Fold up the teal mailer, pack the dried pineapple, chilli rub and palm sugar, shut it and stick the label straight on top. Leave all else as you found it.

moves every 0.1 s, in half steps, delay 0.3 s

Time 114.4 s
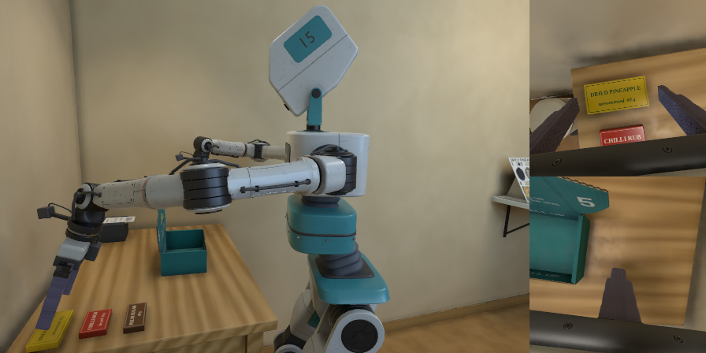C509 R428587555483598496475499597000e495530608 L384607408466593489470500595128e476530388

hold
hold
L503520497
L508538495500498500500
L508542495
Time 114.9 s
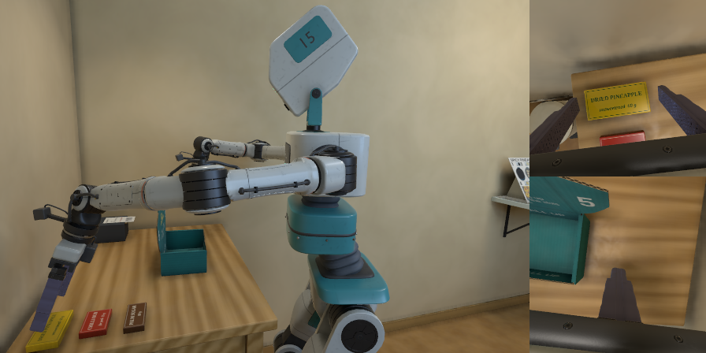C509 R428587555483598496475500597000e495530608 L384607409465593489470500595128e476530388

L503534499
L501530498
L500526500
L500516500
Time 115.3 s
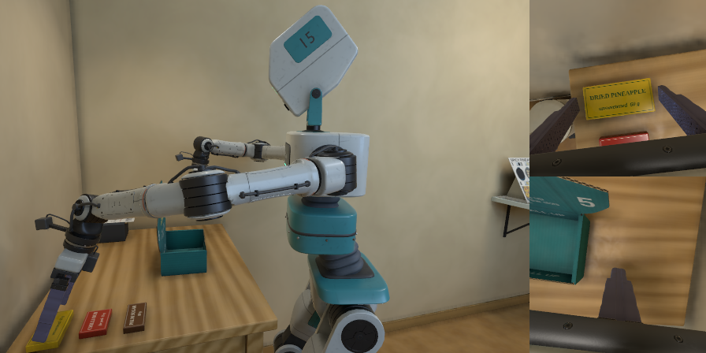C509 R428587555483598496475500597000e495530608 L385614408465593488469500595128e476534388

hold
hold
hold
hold
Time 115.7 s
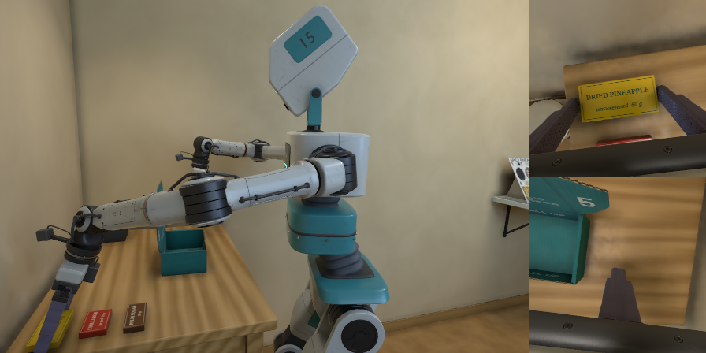C509 R428587555483598496475500597000e495530608 L385618408465593488469500595128e476536388

L500498500
hold
L500498500
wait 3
L500500500500500500490
hold
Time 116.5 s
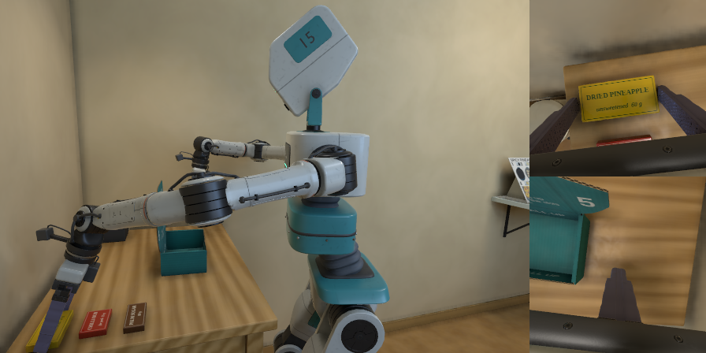C509 R428587555483598496475500597000e495530608 L385618408465593488469500595128e476536388

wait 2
L504484501500500500497
L511452506
L527432514e515460469
L551436525e523454461
